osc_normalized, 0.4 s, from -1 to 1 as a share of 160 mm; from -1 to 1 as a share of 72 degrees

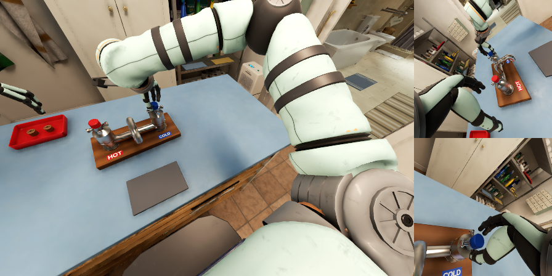R 557 -91 145, 0 0 -100, 81 -59 0, 42, tips 10 12 104, 21 66 105, 6 67 105. L 528 199 219, 0 0 -100, -48 88 0, 70, tips 13 2 105, 20 -80 106, 5 -81 105. Base. Camera 149 -40 465, 49 -36 -79, -49 -87 8

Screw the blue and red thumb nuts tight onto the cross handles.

[-0.047, -0.178, 0.248, -0.001, 0.001, 0.064, -0.74, 0.006, -0.048, 0.001, -0.001, 0.045, 0.001, -0.003, 0.047, 0.001, 0.000, 0.000, 0.000, 0.000, 0.000, 0.000, -0.73, 0.000, 0.000, 0.000, 0.000, 0.000, 0.000, 0.000, 0.000, 0.000, 0.000, 0.000, 0.000]
